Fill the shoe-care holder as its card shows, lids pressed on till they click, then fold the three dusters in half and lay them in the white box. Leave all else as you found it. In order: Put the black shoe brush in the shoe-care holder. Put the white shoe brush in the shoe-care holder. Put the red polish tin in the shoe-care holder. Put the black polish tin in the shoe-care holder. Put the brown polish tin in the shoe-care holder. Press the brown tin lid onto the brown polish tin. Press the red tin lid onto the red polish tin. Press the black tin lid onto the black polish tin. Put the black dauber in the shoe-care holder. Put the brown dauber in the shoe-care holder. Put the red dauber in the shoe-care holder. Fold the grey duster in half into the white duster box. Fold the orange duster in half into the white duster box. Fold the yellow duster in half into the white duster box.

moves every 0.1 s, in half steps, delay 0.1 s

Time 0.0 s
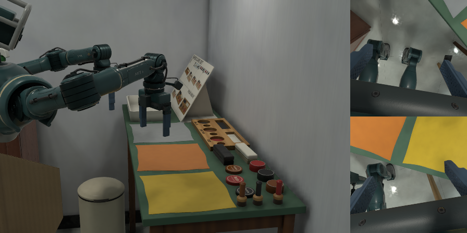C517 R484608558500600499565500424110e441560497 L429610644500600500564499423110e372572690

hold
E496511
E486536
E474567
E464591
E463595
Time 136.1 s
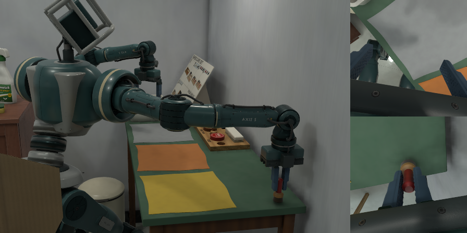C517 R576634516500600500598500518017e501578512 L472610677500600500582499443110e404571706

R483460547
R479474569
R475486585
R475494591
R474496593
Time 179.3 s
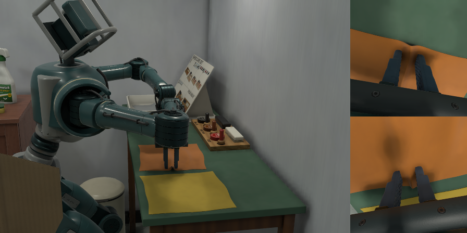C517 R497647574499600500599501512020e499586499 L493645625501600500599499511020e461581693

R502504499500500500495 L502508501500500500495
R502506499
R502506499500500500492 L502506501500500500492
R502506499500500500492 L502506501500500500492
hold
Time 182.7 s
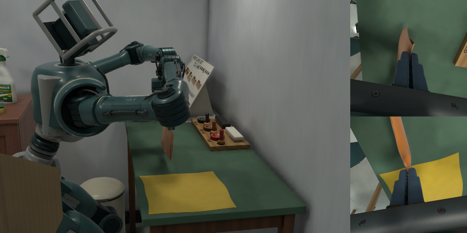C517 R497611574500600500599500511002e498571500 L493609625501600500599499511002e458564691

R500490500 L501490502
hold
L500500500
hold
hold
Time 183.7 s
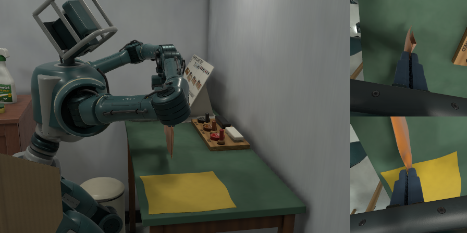C517 R497609574500600500599500511002e498570501 L493607625500600500599500511002e458562691

hold
hold
hold
hold
hold
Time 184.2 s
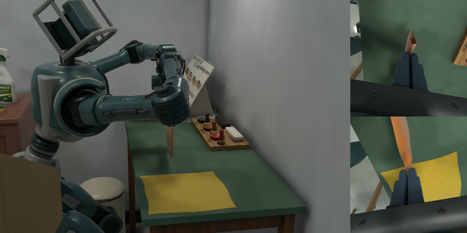C517 R497609574500600500599500511002e498570501 L493607625500600500599500511002e458562691

hold
hold
hold
hold
hold
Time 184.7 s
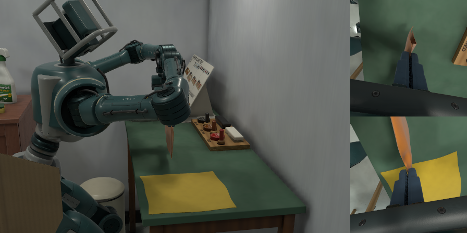C517 R497609574500600500599500511002e498570501 L493607625500600500599500511002e458562691

hold
hold
hold
hold
hold
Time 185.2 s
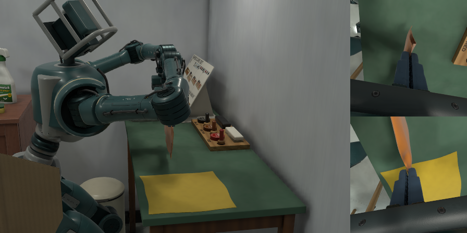C517 R497609574500600500599500511002e498570501 L493607625500600500599500511002e458562691

hold
hold
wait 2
B500501502
B502502510
B506505523
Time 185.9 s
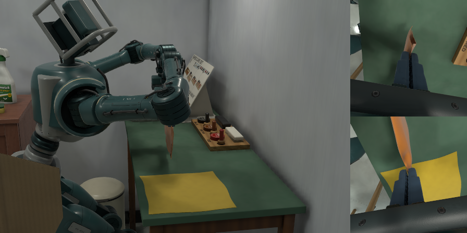C517 R497609574500600500599500511002e498570501 L493607625500600500599500511002e458562691

B510509539
B513514553
L500500502 B515516563
B517517570
B517518573
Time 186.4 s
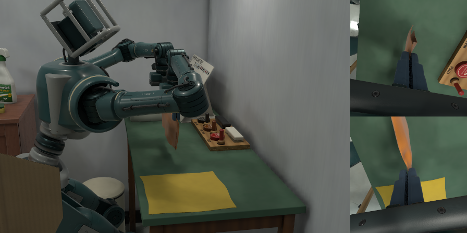C517 R502609596500600500596500526002e514570524 L490607645500600500597500526002e445562705

B517518571
B515517566
B513514558
B511511546
B508507532
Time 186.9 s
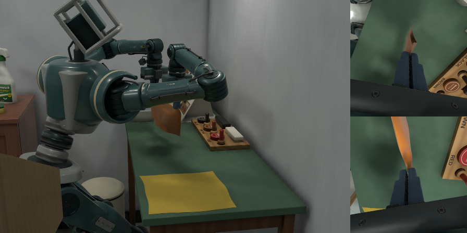C517 R502609632500600500587501549002e532570565 L478607677500600500587500549002e420562724

B504504516
hold
hold
hold
hold
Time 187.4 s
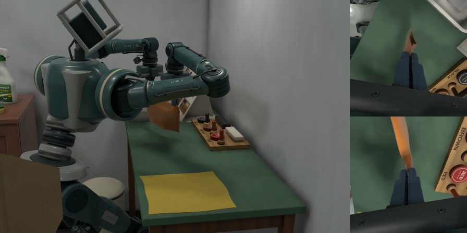C517 R501609640500600500584500554002e534570575 L474607683500600500584500554002e413562727

hold
hold
hold
hold
hold
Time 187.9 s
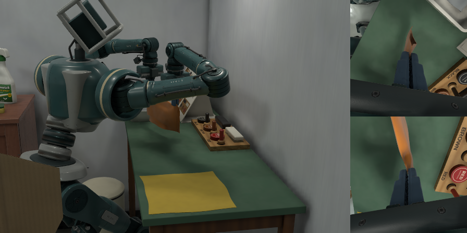C517 R501609640500600500584500554002e534570575 L474607683500600500584500554002e414562727

hold
hold
R493492507500502500500 L496492509500502500500
R483484515500504500500 L492484521500504500500
R472474527500506500500 L486474532500506500500
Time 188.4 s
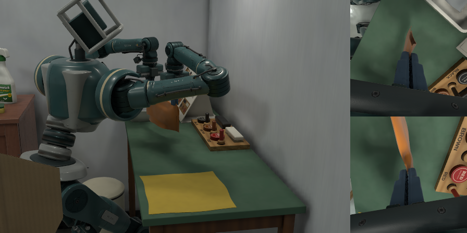C517 R500608641500600500584500554002e534569576 L474606685500600500585500553002e413562727

R467470534500510500500 L482470541500510500500
R464468538500510500500 L481468547500510500500
R464470540500510500500 L481470547500510500500
R467478544500508500500 L480478551500508500500
R468488549500508500500 L481488555502508502500e463490511
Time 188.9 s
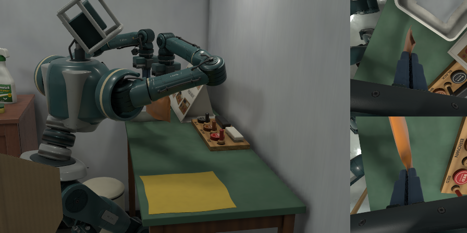C517 R491600651500600500589500546002e533563589 L469598696501600500589499546002e405561731

R470496551500508500500 L483494558502506502500e460484508
R471498553502506500500 L483496558500506500500e459492510
R471498555502506500500 L482498560500506500500
R471500555500506500500e477482555 L482500560500508500500
R471500555500506500500 L484500560500508500500
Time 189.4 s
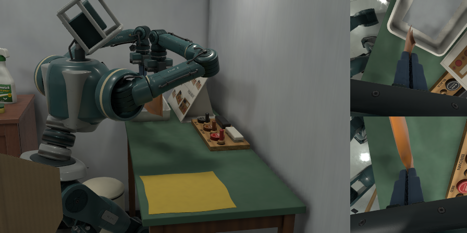C517 R483599665500600499591501541002e528559605 L464597711500600500592500540002e395560734

R471498555502506500500 L482500560500506500500
R471500555502508500500 L482500560502506500500
R471500553500508500500 L482498560502506500500
R471500553500506500500 L482498560500508500500
R471500555502506498500 L482500560500508500500
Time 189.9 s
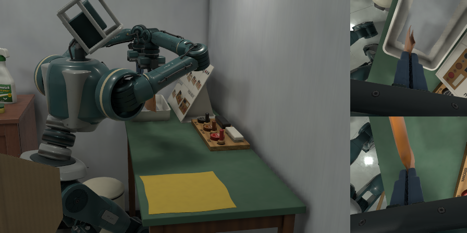C517 R475599679500600499594501535002e521556619 L459597727500600500594500534002e388563736

R471500555502508498500 L485502558500506500500e478490500
R471500553500508500500 L483502558502506500500e478484498
R471500553500506500500 L483498558502508500500e480496500
R469502555502506500500 L483500558500508500500e487502502
R469502555502508500500 L483502558500506500500
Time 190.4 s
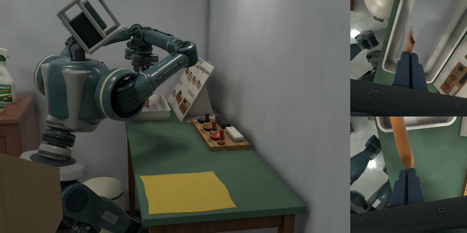C517 R466599695500600500596500528002e509555635 L454597744500600500596500527002e382562737

R471502553500508500500 L483500556502506500500
R471502553500508500500e450496539 L483502556502508500500
R471502555502506500500 L483502558500508500500
R469502555502506500500 L483502558500508500500
R472504551500508500500 L483504556500506500500
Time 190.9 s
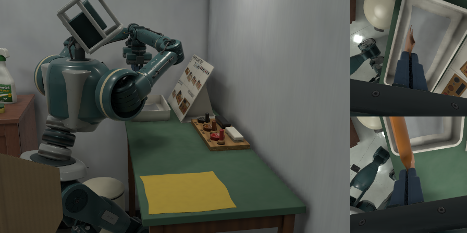C517 R459599708500600500597501523002e498555643 L450597758500600500598500522002e380563737

R475512544 L487512546502506500500
R481524535502504498500 L491524537502506500500
R490540520 L494538521
R496548509 L496548509
R499544504 L500544502
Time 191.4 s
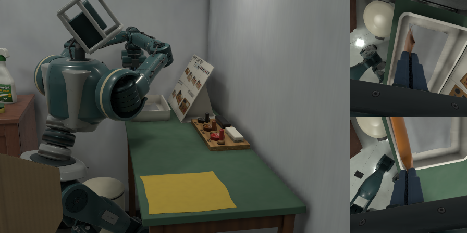C517 R454606717500600500598500519002e487559651 L447604767500600500598500517002e380566738

R500532500 L500532500
R498518500 L500518500
R500506500500502500500
hold
hold
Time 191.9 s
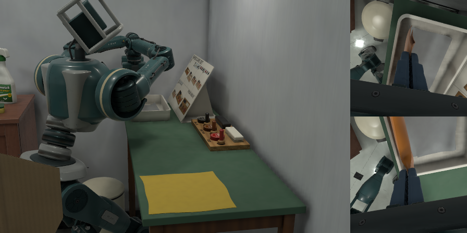C517 R453612717500600500598500518002e489563651 L447610768500600501598500518002e379569739

hold
hold
hold
hold
hold
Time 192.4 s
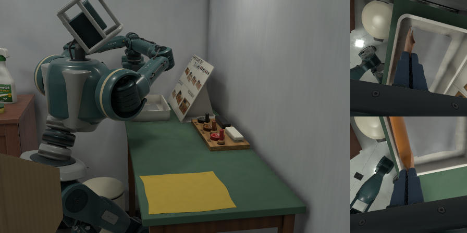C517 R453612717500600500598500518002e489563651 L447610768500600501598500518002e379569739

R502504500e500496498 L502506498
R504512501e502498498 L502514498
R508520502 L504522501498500500500
R510524502 L508524502
R516526503 L514524501
R520524502 L518522502
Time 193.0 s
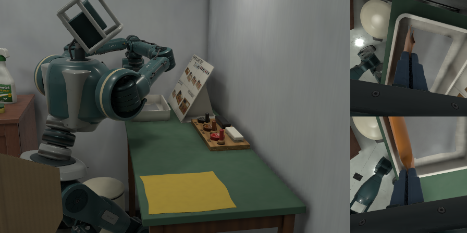C517 R455615718500600500598500518002e490564651 L448613768500600500598500518002e379571739

R522522502 L520522504
R522520504 L522520504
R522520504 L522520504
R524520505 L522520504
R524520505 L522520504
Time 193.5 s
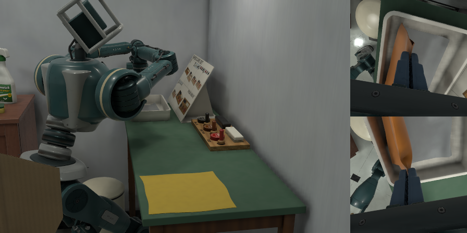C517 R460621719500600500598500518002e492567651 L453619769500600500598500518002e385573739

R522520504 L524520505
R522520502 L524520503
R522520502 L522520504
R522520504 L522520504502502498500
R524520505 L522520504
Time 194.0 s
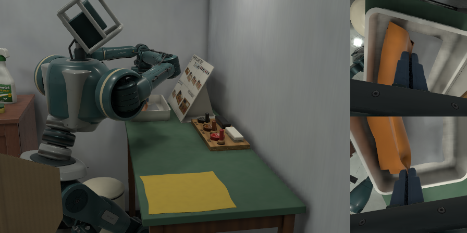C517 R466627720500600500598500518002e495571650 L459625770500600500598500518002e391575738

R524520505 L522522502
R522522502 L520522502
R518524503 L520522504
R520522504 L519522506
R520522504 L522524504
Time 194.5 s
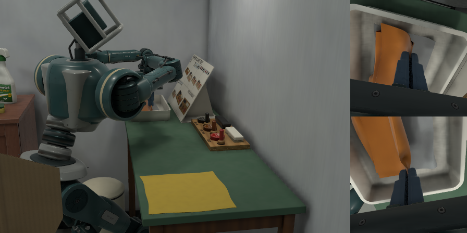C517 R472633721500600500598500518002e497574650 L465630770501600500598499517002e397578737

R520522502e504506499 L520522504
R520522502 L520522502
R522522504 L520522504
R522524504 L522522504
R522522504 L520520504
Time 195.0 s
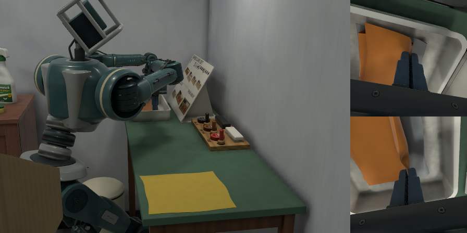C517 R477639721500600500598500518002e498577649 L470636771501600500598499517002e404581735

R516516503 L516516503
R512510502 L512512502
hold
hold
hold
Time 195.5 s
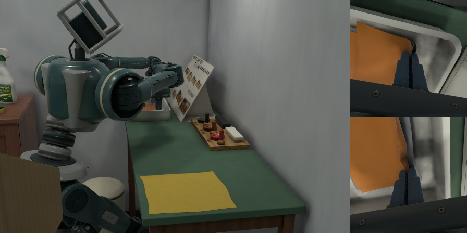C517 R481642722500600500598500518002e498579649 L474640772500600500598500517002e409583733

hold
R500502500
R500502500500500500516 L500500500500500500516
hold
hold
hold
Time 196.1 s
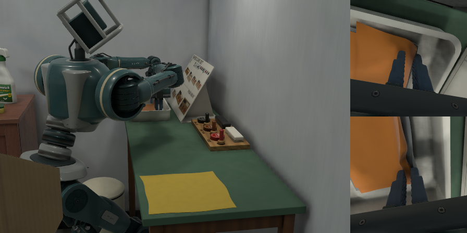C517 R481643722500600500598500518014e498580649 L474640772501600500598499517017e409583733

hold
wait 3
R506494501 L508494502
R514486503 L516488503
R516476501 L516476503
R512468500 L510468502
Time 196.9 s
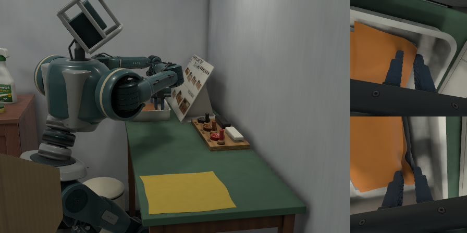C517 R482641722500600500598500518018e498579649 L475639772501600500598499517018e412583732

R506462501 L506462501
R500460500 L502460500
R494460499 L496460497
R491460496 L493460496
R487462495e496474497 L487462495
